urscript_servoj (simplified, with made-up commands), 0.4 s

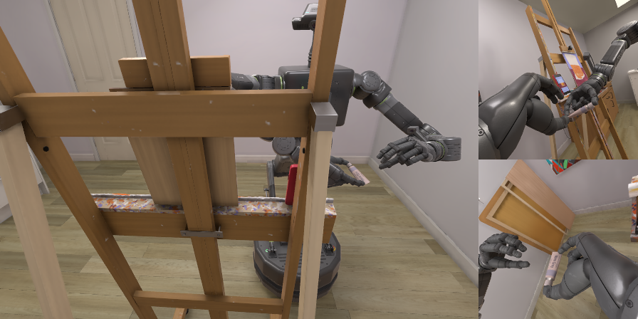R joints 110 40 -131 108 62 9 123, 470 -4 985, -26 91 -32, 94 17 -29, 48, tips 15 4 124, 15 89 125, 6 45 63, -10 43 56, -22 42 51. L joints 35 44 -32 102 131 -40 -50, 470 81 1018, 6 -86 -51, -43 44 -79, 32, tips 15 -23 124, 24 -70 125, 6 -70 125, -10 -40 66, -22 -39 60. Torso joints 281. Camera 1075 -351 1341, -90 1 -44, 3 100 -3
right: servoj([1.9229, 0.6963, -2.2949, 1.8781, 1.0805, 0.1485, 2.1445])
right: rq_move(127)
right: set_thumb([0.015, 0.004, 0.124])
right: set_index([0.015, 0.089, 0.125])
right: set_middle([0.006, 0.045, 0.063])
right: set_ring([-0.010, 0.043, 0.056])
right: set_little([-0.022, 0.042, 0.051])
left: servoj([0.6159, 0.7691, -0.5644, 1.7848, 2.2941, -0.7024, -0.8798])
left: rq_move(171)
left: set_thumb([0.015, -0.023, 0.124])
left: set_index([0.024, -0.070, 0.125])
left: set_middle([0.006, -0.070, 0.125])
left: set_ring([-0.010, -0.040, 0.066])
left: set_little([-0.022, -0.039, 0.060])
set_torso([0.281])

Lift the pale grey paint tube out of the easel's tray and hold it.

right: servoj([1.9351, 0.6688, -2.3226, 1.8583, 1.0724, 0.1879, 2.1664])
right: rq_move(167)
right: set_thumb([0.016, 0.017, 0.124])
right: set_index([0.015, 0.076, 0.125])
right: set_ring([-0.011, 0.043, 0.055])
left: servoj([0.6145, 0.7694, -0.5633, 1.7849, 2.2952, -0.7026, -0.8804])
left: rq_move(170)
left: set_ring([-0.010, -0.040, 0.065])
left: set_little([-0.021, -0.039, 0.060])
